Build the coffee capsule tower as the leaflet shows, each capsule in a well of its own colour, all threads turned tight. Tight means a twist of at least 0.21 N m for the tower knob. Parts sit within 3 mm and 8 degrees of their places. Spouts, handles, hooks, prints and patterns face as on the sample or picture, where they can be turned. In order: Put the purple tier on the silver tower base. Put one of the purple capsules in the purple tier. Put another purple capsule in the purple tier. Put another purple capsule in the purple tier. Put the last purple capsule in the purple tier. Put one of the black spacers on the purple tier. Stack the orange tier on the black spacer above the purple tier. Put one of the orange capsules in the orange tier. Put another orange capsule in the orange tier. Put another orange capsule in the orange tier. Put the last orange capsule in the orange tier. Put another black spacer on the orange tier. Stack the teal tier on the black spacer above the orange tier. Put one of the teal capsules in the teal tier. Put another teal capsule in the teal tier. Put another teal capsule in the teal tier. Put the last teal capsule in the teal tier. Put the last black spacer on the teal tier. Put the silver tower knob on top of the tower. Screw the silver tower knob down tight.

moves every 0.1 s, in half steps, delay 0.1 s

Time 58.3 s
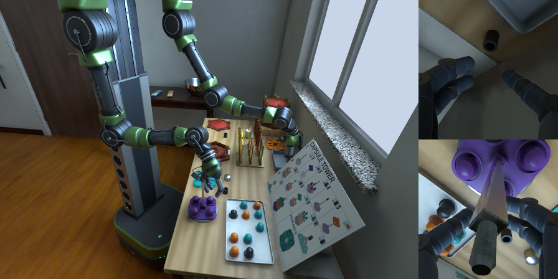C532 R506655410509599496437509577030t500476645i512523646m488523646e406612447 L606659459511588454588513546031t500524646i512477647m488477647e509596517

R530426412520542485500 L499524492
R500440405519542481500 L497510499
R459462406517540475500 L496502501
R425484413516538472500
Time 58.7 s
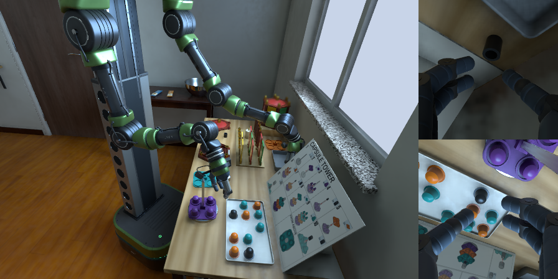C532 R512643397517598505456503590031t500475645i512523646m488523646e417611442 L607665456506588453591515539031t500524646i512477647m488477647e512593515

R400502421513538468500
R390512427511538469500
R388518436507536470500
R395518442505534471500
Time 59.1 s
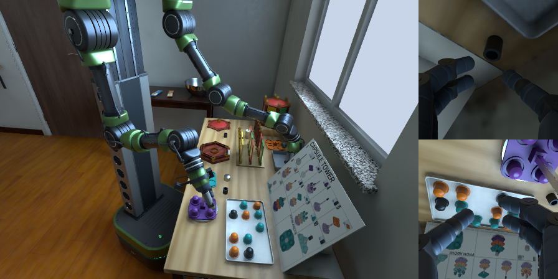C532 R499642383535594507477501597031t500475645i512523646m488523646e408612445 L606664456506588453591514539031t500524646i512477647m488477647e512593515

R416516456503528478500
R441510469501520483500
R467504483
R483502493
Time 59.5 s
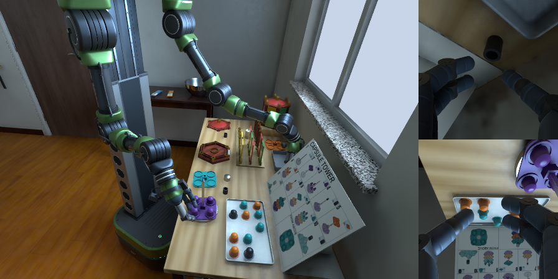C532 R485644375548587503494500600031t500475645i512523646m488523646e399612453 L606664456506588453591514539031t500524646i512477647m488477647e512593515

hold
hold
hold
L499508503
L499520503
